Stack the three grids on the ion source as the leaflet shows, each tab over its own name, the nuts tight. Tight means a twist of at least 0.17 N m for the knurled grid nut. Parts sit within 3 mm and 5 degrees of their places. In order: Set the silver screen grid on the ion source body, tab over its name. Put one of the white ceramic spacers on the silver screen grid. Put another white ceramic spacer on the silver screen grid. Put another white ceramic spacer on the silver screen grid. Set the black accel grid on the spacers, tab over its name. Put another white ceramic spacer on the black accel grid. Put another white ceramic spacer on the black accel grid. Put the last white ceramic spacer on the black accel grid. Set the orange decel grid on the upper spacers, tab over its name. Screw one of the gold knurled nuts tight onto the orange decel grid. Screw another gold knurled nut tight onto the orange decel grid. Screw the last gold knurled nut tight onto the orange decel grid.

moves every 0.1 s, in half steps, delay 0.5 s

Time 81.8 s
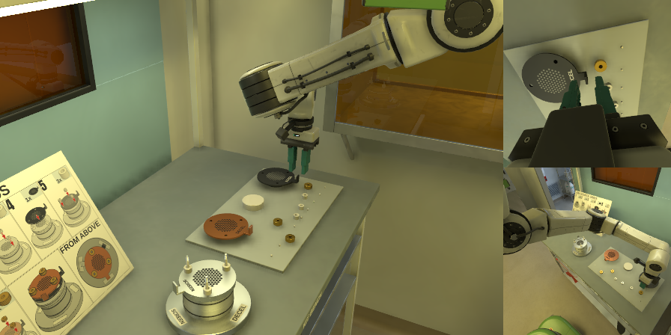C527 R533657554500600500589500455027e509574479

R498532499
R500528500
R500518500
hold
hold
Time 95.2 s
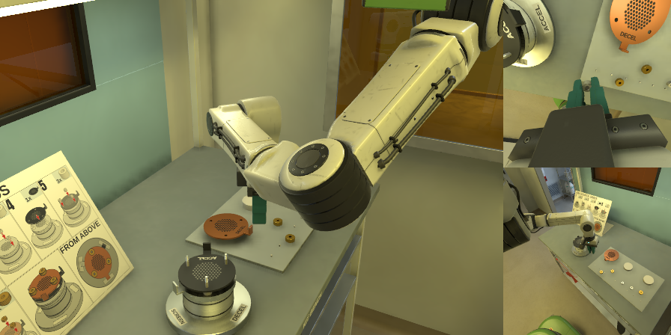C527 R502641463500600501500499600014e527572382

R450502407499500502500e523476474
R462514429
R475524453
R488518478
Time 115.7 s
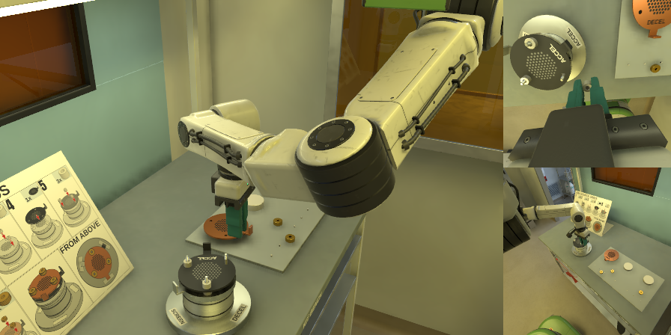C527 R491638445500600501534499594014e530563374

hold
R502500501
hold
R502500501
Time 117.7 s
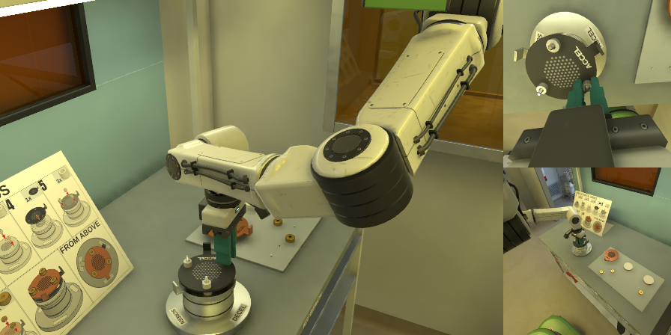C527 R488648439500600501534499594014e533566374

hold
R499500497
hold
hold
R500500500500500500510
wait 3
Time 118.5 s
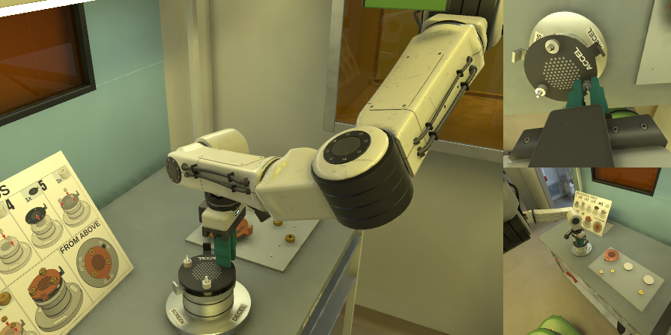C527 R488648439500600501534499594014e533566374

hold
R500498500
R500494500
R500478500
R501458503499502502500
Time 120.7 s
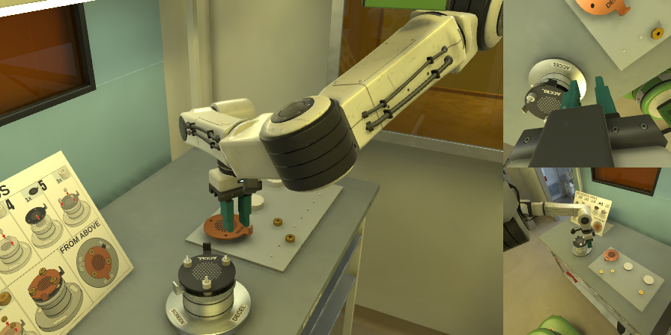C527 R493641461500600500589500546027e516560386

R510514537500538500500
R509512539502536501500
R509512539502536501500
R510514537500536500500
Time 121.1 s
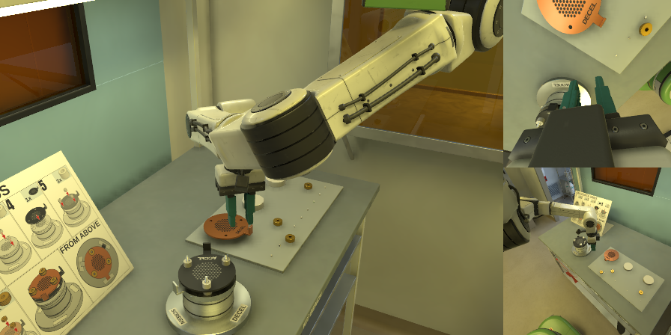C527 R495644469500600500598500520027e511560393

R510514537500536500500
R510516537500536500500e481500542
R508520536500536500500e482502543
R506530528500526500500e490512534
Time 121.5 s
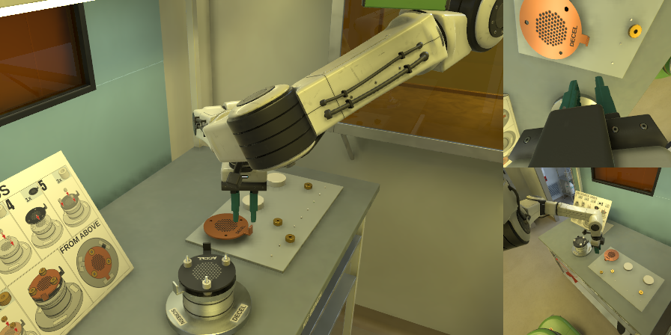C527 R497647477500600500600500492027e506561401

R505538518500516500500e500520523
R505528508500508500500e501514513
hold
hold
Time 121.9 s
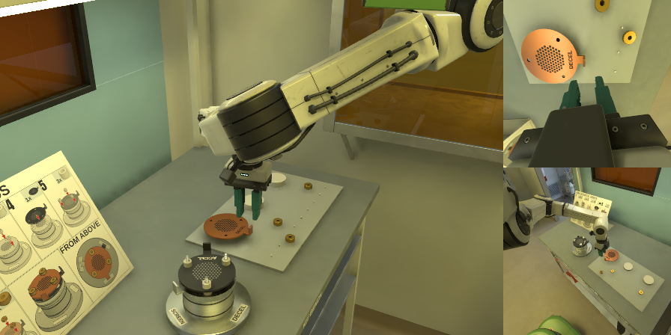C527 R499651485500600500594500465027e502562410

hold
R499514502
R499530502
R500534500
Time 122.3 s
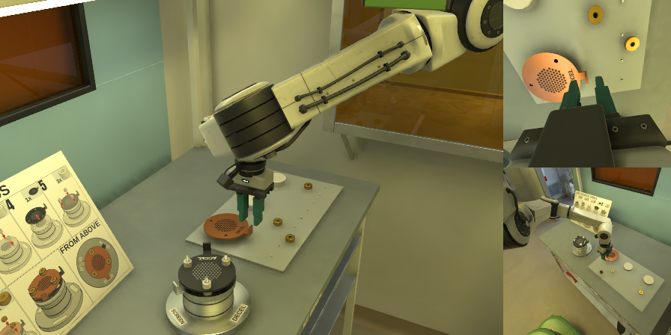C527 R500657489500600499589499455027e502564414

R501528498
R500516500
R502506501
hold
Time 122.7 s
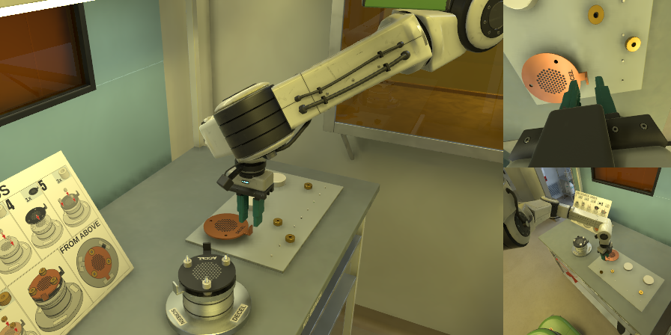C527 R500659489500600500589500455027e503566415

R500500500502500501473
hold
hold
hold
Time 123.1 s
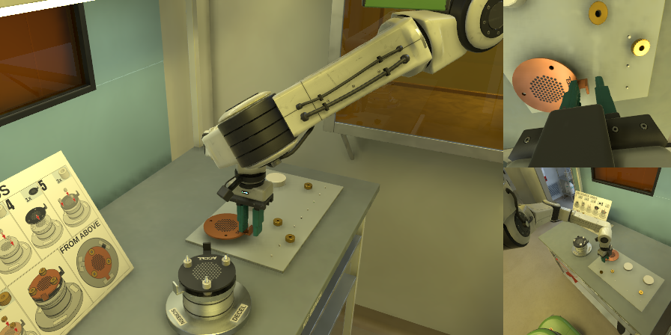C527 R500664489500600500589500455027e503569415

hold
hold
hold
hold
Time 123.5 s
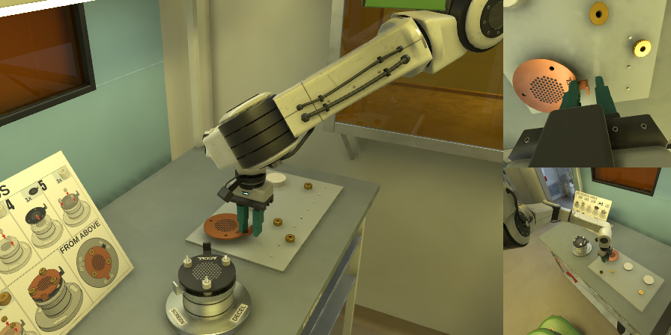C527 R500665489500600500589500455027e504569415

hold
hold
R501476498
R499450497
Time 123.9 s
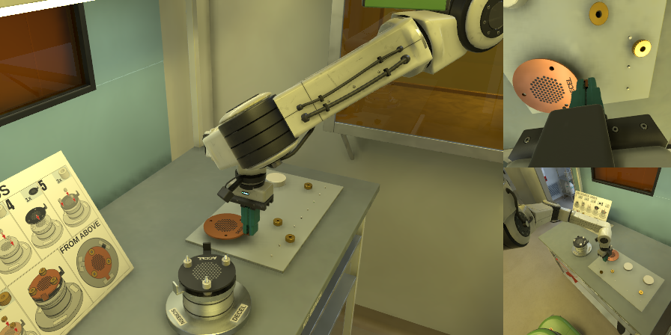C527 R500665489500600500589500455004e504569415

R497422489
R497406475e491440461
R497406453e500432441
R495418433501498498500e516438422
R492442412e532448411
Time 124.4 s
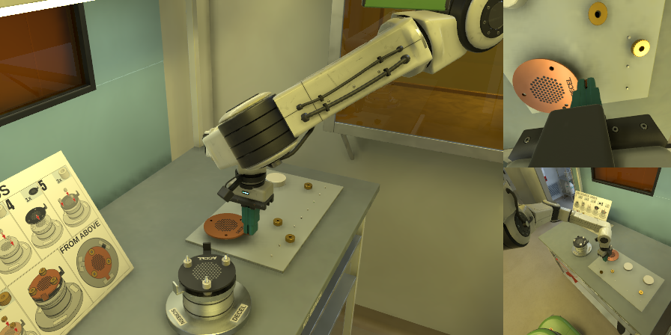C527 R500661489500600500589500455004e503566414

R491466398e544454407
R492484393502498501500e555464409
R490492392
R491498390499498502500e574490416
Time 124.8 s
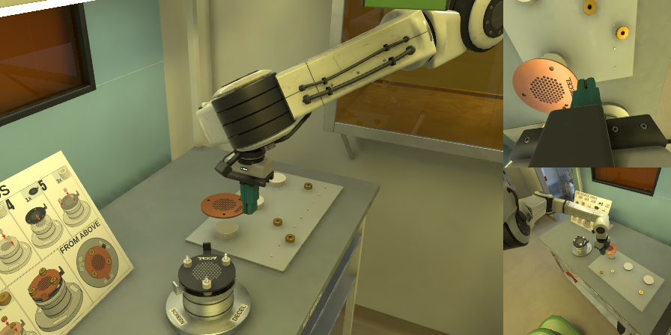C527 R499643481500600500589500455004e503553401

R491498390e583502420
R490500392499498502500e584498427
R489502397e586512438
R492514419e570520457
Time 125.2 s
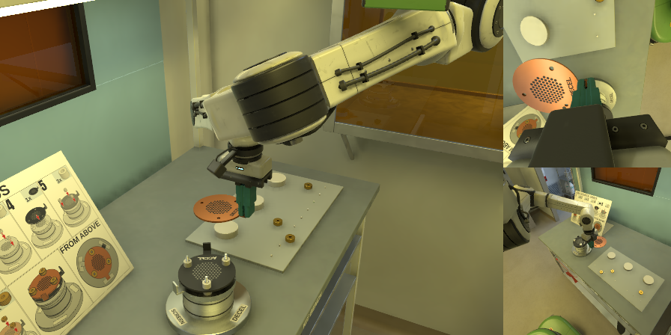C527 R497636459501600501590500456004e515545382

R496524446
R500518474
R500504493
hold
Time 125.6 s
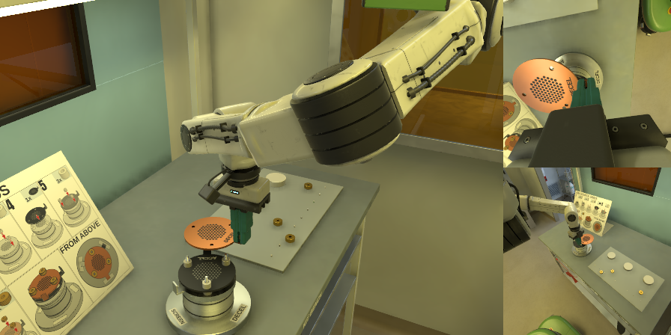C527 R496637436500600501590500457004e533546367

R499496502502498501500
hold
R500500500
R500506500501500503500
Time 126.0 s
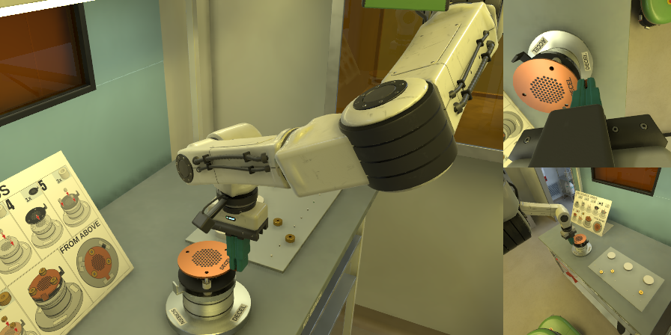C527 R495641426501600500590500457004e539549364

R500514500
R499518502
R500518500
R500510500
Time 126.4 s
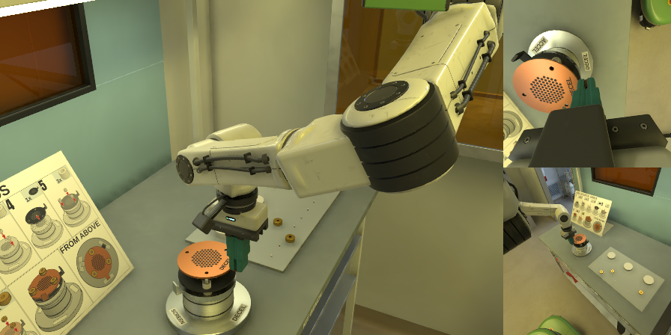C527 R495640426501600501591500458004e539549364

hold
R500498500502500501500
hold
R500500500500500500512
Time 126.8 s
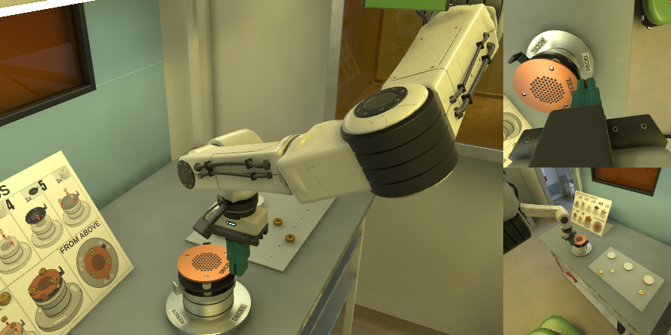C527 R495644426500600501591500458004e539551364

hold
hold
hold
hold
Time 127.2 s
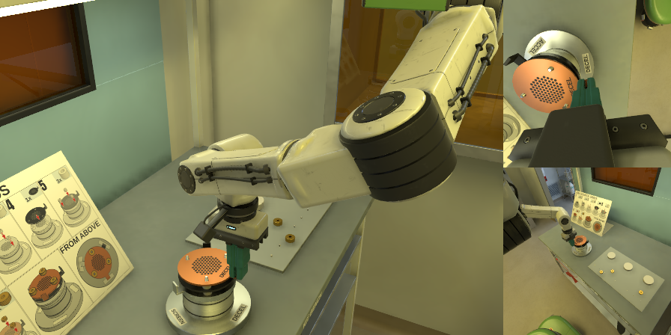C527 R495645426500600501591501458004e539552364

hold
R502496501
R502478501
R501458503500498500519
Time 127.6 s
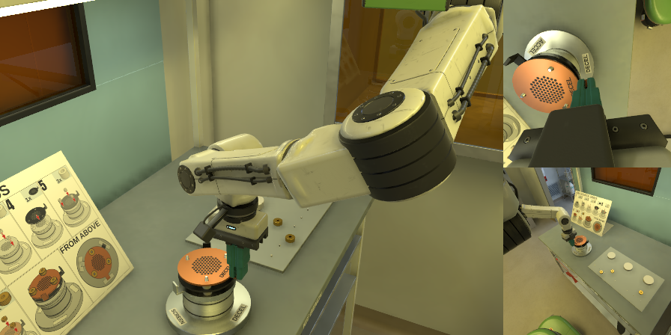C527 R495645426500600501591501458006e539552364

R505448515498490499500
R510450530498478499500
R511472542500470500500
R512494548500464500500
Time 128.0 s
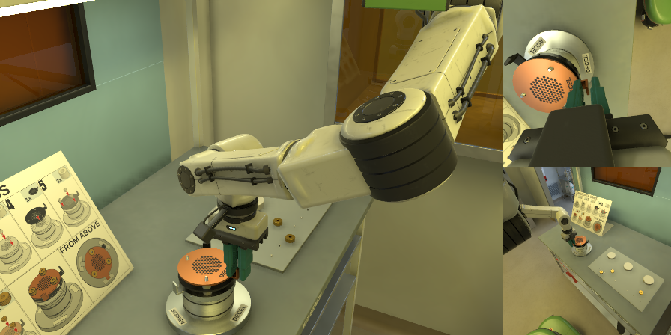C527 R495644426500600501591501458016e539551364

R515506552500462500500
R516506550500464500500e475526525
R515508552500464500500
R515508552500462500500
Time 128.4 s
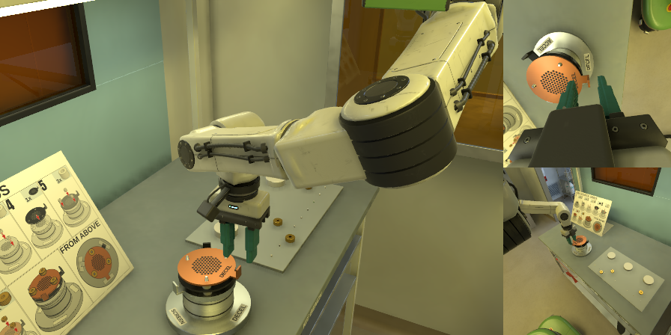C527 R496634430500600500595501468035e537548365

R515510552500462500500
R514512549500464500500
R516512550500464500500
R516514550500464500500
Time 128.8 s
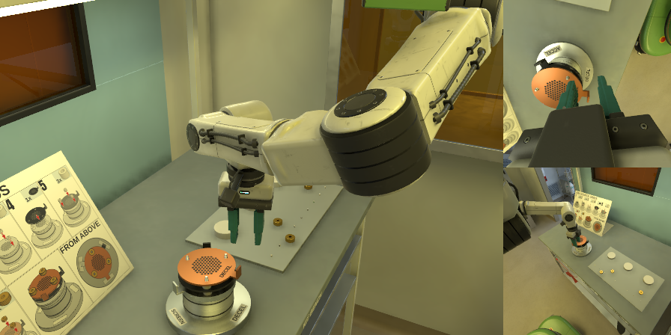C527 R499635441499600500600501495035e532554370

R515514552500462500500
R513514551500462500500
R515514552500464500500
R516516550500464500500
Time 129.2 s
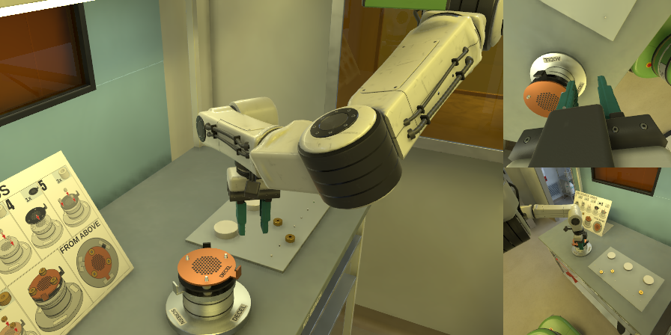C527 R502638452499600500597501523035e528563376

R516516550500462500500e491538541
R514516549500462500500
R513514551500464500500
R515514552500464500500
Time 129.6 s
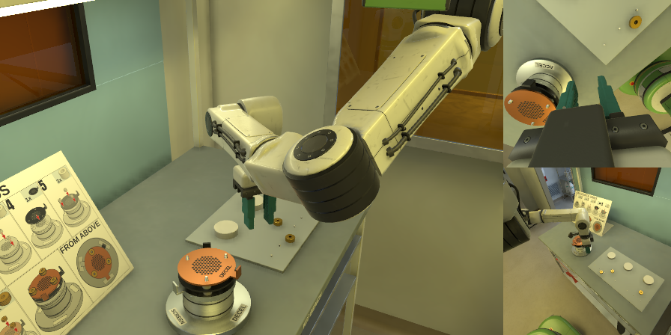C527 R505641463500600500587500549035e525573385

R516514550502464501500
R516516550502464501500
R514516549500462500500
R513514551500462500500
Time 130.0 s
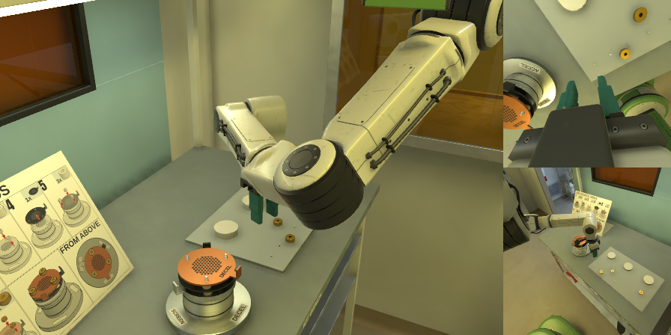C527 R508644474500600499570501572035e523581394

R516514550500464500500
R515516552500464500500
R515516552500464500500
R514518549499464502500e510528549
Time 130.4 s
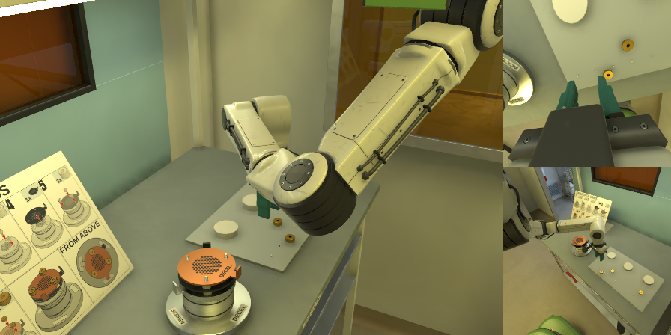C527 R511648485500600500548500588035e524590405

R513534543501468503500e515528540
R509552534502474501500e522528533
R506558520500486500500
R502552508500494500500
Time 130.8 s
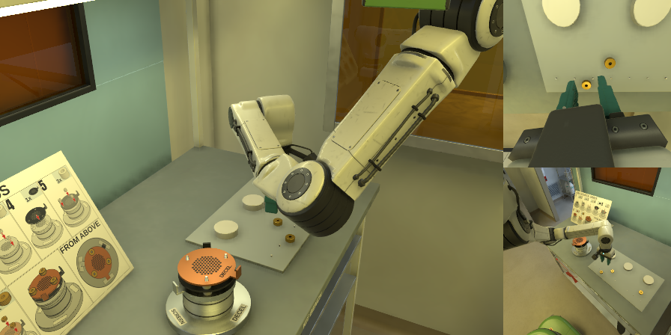C527 R514651496500600500521500598035e527598416

R502532501
hold
hold
hold
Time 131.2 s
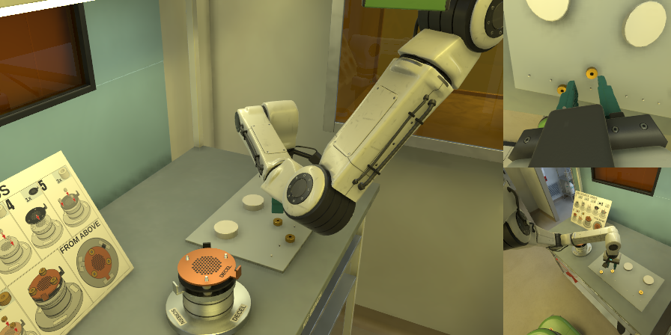C527 R516660505500600499500501600035e530604423

R499508502
R501516503502502501500
R501518503
R500516500
